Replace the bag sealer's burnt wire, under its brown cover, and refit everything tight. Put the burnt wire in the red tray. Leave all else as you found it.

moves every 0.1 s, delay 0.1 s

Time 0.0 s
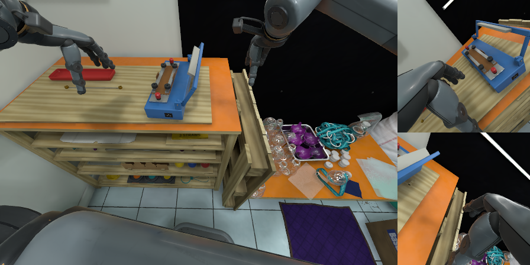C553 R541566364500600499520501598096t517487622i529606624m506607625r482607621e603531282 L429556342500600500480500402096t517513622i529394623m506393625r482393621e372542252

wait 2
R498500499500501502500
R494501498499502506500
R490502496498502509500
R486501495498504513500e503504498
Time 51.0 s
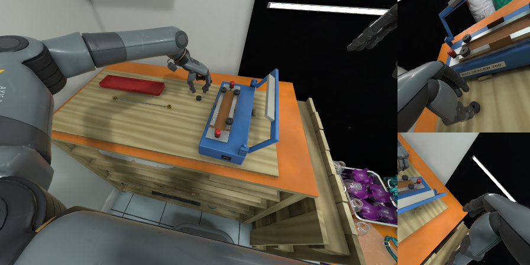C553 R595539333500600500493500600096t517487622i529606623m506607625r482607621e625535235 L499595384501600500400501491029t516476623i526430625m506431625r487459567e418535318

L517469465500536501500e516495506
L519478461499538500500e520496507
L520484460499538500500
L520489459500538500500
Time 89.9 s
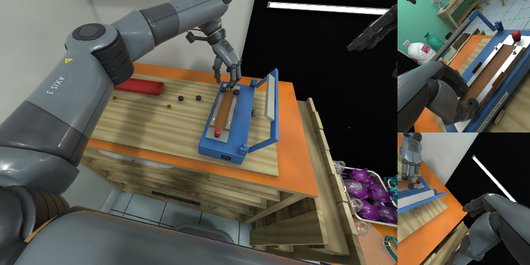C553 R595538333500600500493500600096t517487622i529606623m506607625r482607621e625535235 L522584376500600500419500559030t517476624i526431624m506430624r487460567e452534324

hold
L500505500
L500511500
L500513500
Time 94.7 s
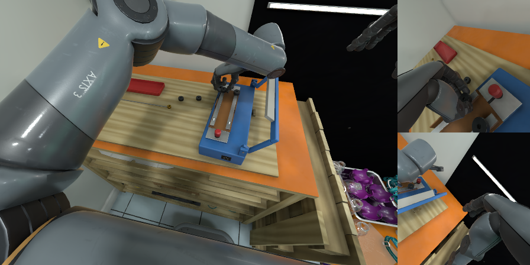C553 R595539333500600500493500600096t517487622i529606623m506607625r482607621e625535235 L523592376500600500590500455014t517468623i525438624m506439624r486457557e473519315

L500498499500501500500t501490497i500505498m500505498
L500498499500502500500t500501500i500499500m500499500
L500498499500502500500t500501500i500499500m500499500
L500498500500503500500t500502500i500499500m500499500
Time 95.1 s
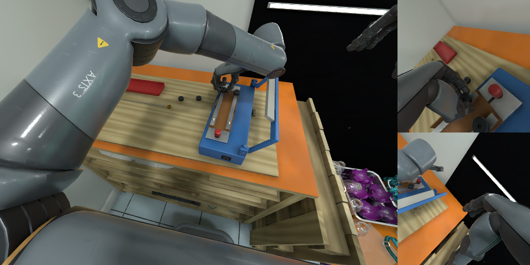C553 R595539333500600500493500600096t517487622i529606623m506607625r482607621e625535235 L523592376500600500589499454018t518470623i525436625m506437624r486457557e472518315

L500498500500511500500t500502500i500499500m500498500e492490498
L499499500500522500500t500505500i500496500m500495500r500501501
L499499499500536500500t499504500i500496500m500495499r500501505
L499500499500548499500i500498500m500496500e457479501
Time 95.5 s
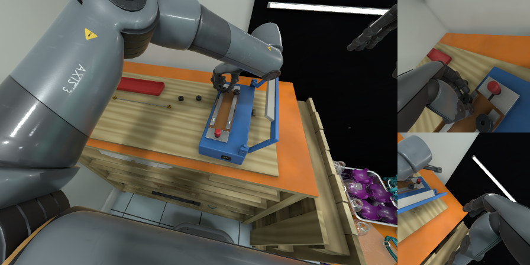C553 R595539333500600500493500600096t517487622i529606623m506607625r482607621e625535235 L523591376500600500575500434025t518474623i525433625m506433625r486457557e464512316

L500500499500553499500m500499500r500501505
L499500499500554500500r500501505e452490500
L499500499500554499500r500501504
L500500499500553499500r500501503e456503499
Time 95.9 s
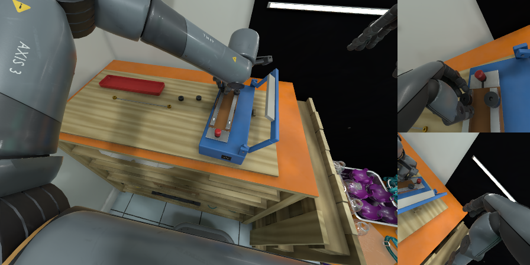C553 R595539333500600500493500600096t517487622i529606623m506607625r482607621e625535235 L523591376500600499504499400028t517475623i525432625m506431624r487459564e444508315

L499501500500548499500
L499500501500542499500
L500500501500538500500r500500501
L500500501500535500500
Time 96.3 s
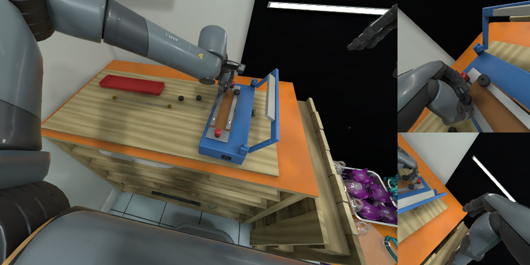C553 R595538333500600500493500600096t517487622i529606623m506607625r482607621e625535235 L523591375500600500445500417028t517475623i525432625m506431624r487460566e434509315

L500500501500533499500e486524508
L499500501500533500500e484539512
L498500501500536501500e490551514
L499500501500540500500e501555514
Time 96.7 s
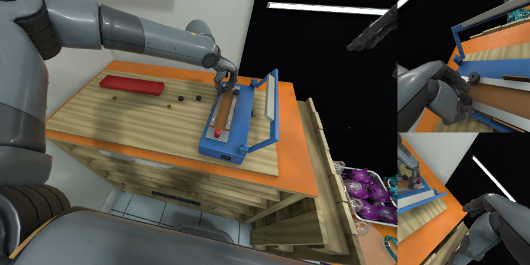C553 R595539333500600500493500600096t517487622i529606623m506607625r482607621e625535235 L523591376500600500408500461028t517475623i525432625m506431624r487460567e427526320

L499500500500544500500e516549513
L500500500500549500500
L500500500500549500500
L501500499500540500500
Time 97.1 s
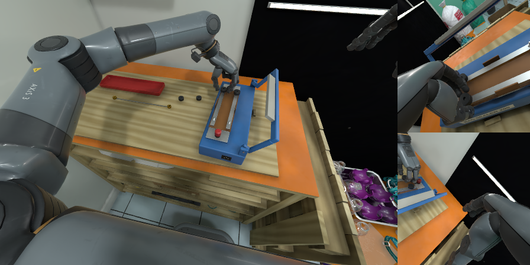C553 R595539333500600500493500600096t517487622i529606623m506607625r482607621e625535235 L522591376501600500404501528028t517475623i525432625m506431624r487460567e440542325

L501500499500527500500
L501499499501513501500
hold
Lm500498501
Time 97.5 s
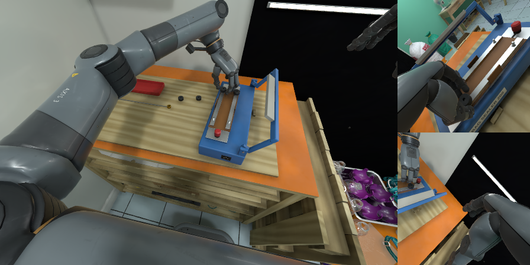C553 R595539333500600500493500600096t517487622i529606623m506607625r482607621e625535235 L522591376501600499419501559027t517475623i525432625m506433624r487460567e450543325

hold
hold
Lt500499500i500502500m500501500
Lt500496500i500505500m500505500
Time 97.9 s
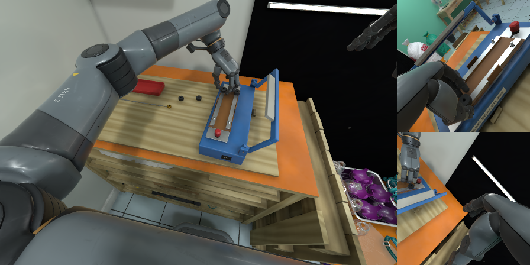C553 R595539333500600500493500600096t517487622i529606623m506607625r482607621e625535235 L522591376501600500419501559027t517475623i525432625m506432625r487460567e450543325

hold
Lt500496500i500505500m500505500
Lt500501500i500505500m500505500
Li500505500m500501500
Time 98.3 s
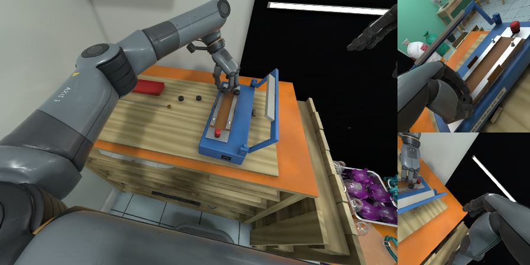C553 R595539333500600500493500600096t517487622i529606623m506607625r482607621e625535235 L523591376500600500419500559019t517473624i525438625m506437625r487460567e450543325

Lt500498499i500501499m500501499
Lt501489498i500503499m500504498r500500498
L499500501t501484496i500505498m500506497r500500497
Lt501486497
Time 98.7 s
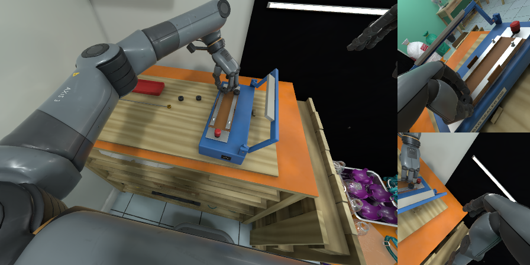C553 R595539333500600500493500600096t517487622i529606623m506607625r482607621e625535235 L522591376500600500419500559017t517471623i525438625m506438624r487460566e450543325

Li499507498m500507498r500500497
L500499500500491500500r500500497
L500499500500478500500r500500497
L500499500500464500500t501486496i499507498m500507497r500500497e455492497
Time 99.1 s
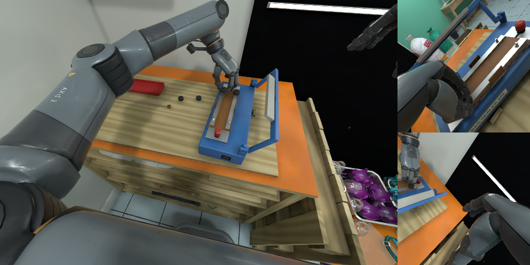C553 R595539333500600500493500600096t517487622i529606623m506607625r482607621e625535235 L522591376500600500411500545016t517471623i525439625m506438625r487460562e444543325

L499500500500453500500r500500497
L500499500500452499500t501484495i499508497m500508496e459472490
L501499500500455499500t502483495i499510497m500510496r500499498e476455488
L500500500500458500500t502482495r500499498e492446486
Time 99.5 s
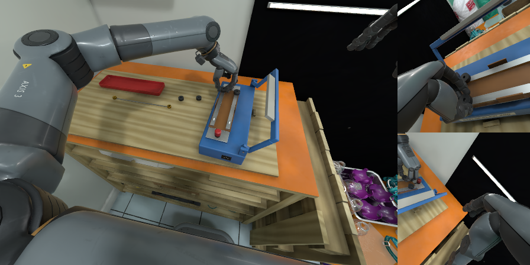C553 R595539333500600500493500600096t517487622i529606623m506607625r482607621e625535235 L523591376500600499401500486016t516470623i525439625m506438625r487460559e429536322

L500499500500462500500t502482494
L500499500500464499500r500499499
L500499500500463499500e510473492
L500500500500460500500
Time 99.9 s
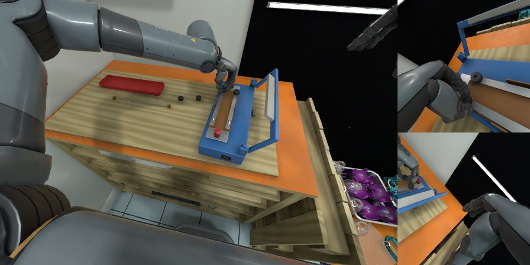C553 R595539333500600500493500600096t517487622i529606623m506607625r482607621e625535235 L523591376501600499429500429015t516470623i525439625m506438625r487458557e430515317

L500500500500458501500
L500500500500453501500e526493502
L500500500500449501500
L500500500501446501500e545497502
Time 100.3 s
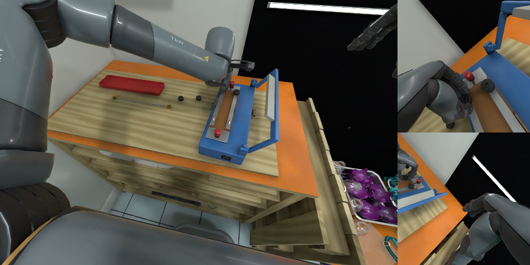C553 R595539333500600500493500600096t517487622i529606623m506607625r482607621e625535235 L523591376501600499491499400015t516470623i525439625m506438625r487458557e440512317

L500500500500445501500
L500500500500445501500e551509500
L500500500500445501500t504483495r500499500
L500500499499452501500
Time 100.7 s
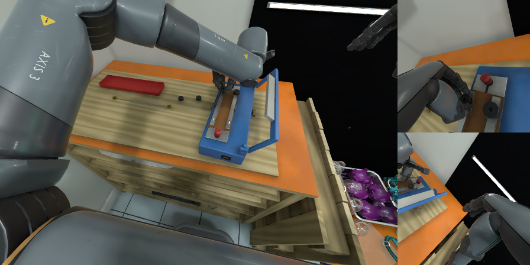C553 R595539333500600500493500600096t517487622i529606623m506607625r482607621e625535235 L523591377501600500567499426015t516470623i525439625m506438625r486458557e461515317

L500500498499464501500e534516496
L501500498500478500500
L501500498500491500500
hold
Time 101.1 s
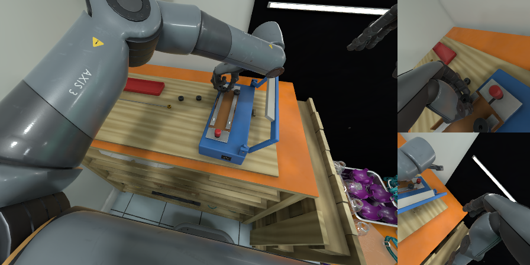C553 R595539333500600500493500600096t517487622i529606623m506607625r482607621e625535235 L523591376501600501589499455015t517470623i525439625m506438625r486457557e471520316

hold
Lt502483495m500509496
L501500499499501500500t501492498i500504498m500504498
Lt500501500i500499500m500501500
L501500499500502500500m500499500
L500500499500504500500t500502500i500499500m500499500
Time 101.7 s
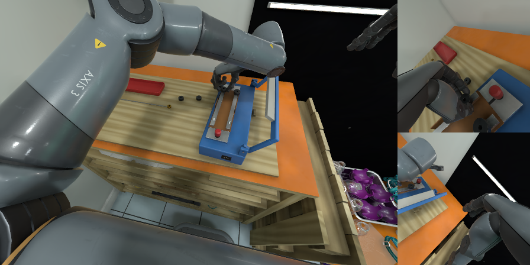C553 R595539333500600500493500600096t517487622i529606623m506607625r482607621e625535235 L523591377501600500589499454018t517471623i525437625m506437625r486457557e471520316

L500500499500512500500t500502500i500499500m500498500
L500500499500522500500t500504500i500497500m500497500
L500499500500536500500i501494499m500495499r500502504
L500499500500547500500t500501500i501494499r500503506e458481501
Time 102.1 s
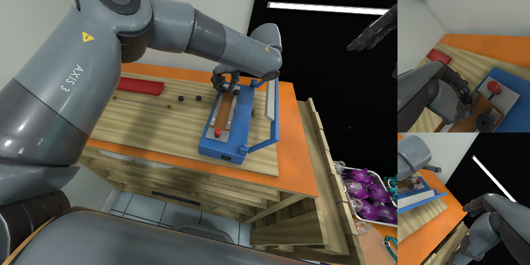C553 R595539333500600500493500600096t517487622i529606623m506607625r482607621e625535235 L523591376500600500574500433024t517474623i525434625m506434625r486457557e462515317

L499500499500553500500i500497500m500498500r500502507
L499500499500554499500t499500500r500501506e450492499
L499500500499554499500i500501500
L499499500500553500500i500501500e457503498
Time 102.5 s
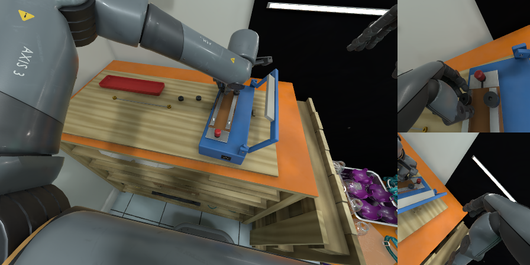C553 R595538333500600500493500600096t517487622i529606623m506607625r482607621e625535235 L523591376500600499504499400028t517475623i526430625m506431625r487460565e442511317

L498500500500549499500i500501500r500500501
L499500500500544499500e478502497
L499500501500540499500
L500498502500536499500
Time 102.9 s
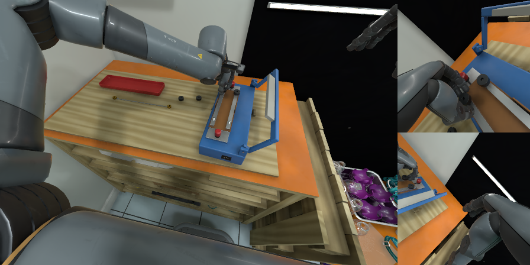C553 R595539333500600500493500600096t517487622i529606623m506607625r482607621e625535235 L523591375500600499437500422028t517475623i525431625m506431625r487460566e431513316

L500499501500533500500e490521506
L499500501500534500500e489537511
L498501501500537500500e492550513
L498501501500540500500e503555513
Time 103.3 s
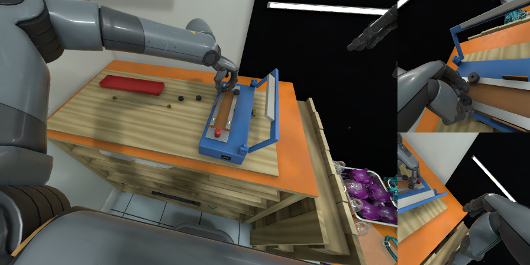C553 R595539333500600500493500600096t517487622i529606623m506607625r482607621e625535235 L523590376500600499409500458028t517475623i525431625m506431625r487460566e428522319

L499501501500544500500e520548512
L500500501500550500500
L501500500500548500500
L501500499501539500500
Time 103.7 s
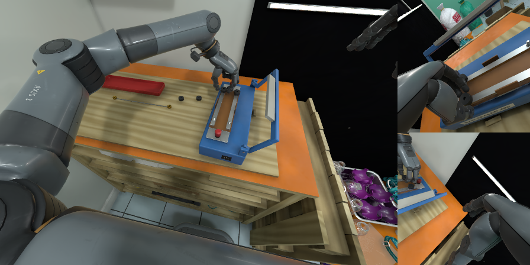C553 R595539333500600500493500600096t517487622i529606623m506607625r482607621e625535235 L522591376501600499405501532028t517475623i525431625m506431625r487460566e441543325

L500499499501525501500
hold
hold
hold
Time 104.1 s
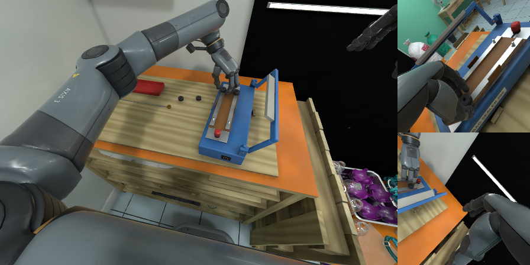C553 R595539333500600500493500600096t517487622i529606623m506607625r482607621e625535235 L522591376501600500419501558027t517475623i525431625m506432625r487460566e450543325

L501500500500501500500
hold
hold
Lt500496500i500505500m500505500
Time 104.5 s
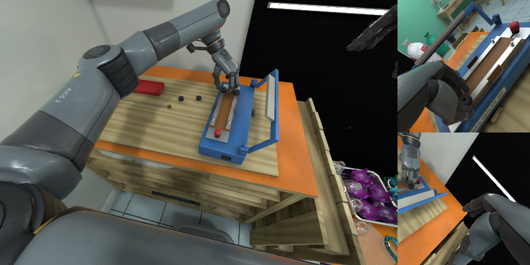C553 R595539333500600500493500600096t517487622i529606623m506607625r482607621e625535235 L522591376501600499419501559027t517475623i525431625m506432625r487460566e451543325

hold
Lt500496500i499505500m500505500
Lt500501500i499506500m500505500
Lt500502500m500505500
